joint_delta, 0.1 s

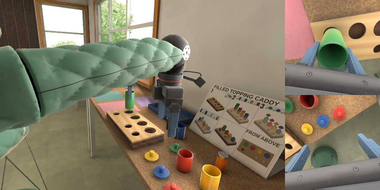R joints 115 52 -101 92 -75 98 -140, 814 -353 1016, 0 0 -100, 0 -100 0, 110. L joints 102 45 -88 108 100 -97 63, 735 173 942, 1 0 -100, 0 -100 0, 58. Torso joints 456. Base. Camera 676 -787 1235, 14 95 -29, 99 -13 5

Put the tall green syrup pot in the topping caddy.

L495505494510496507503490 B500500500
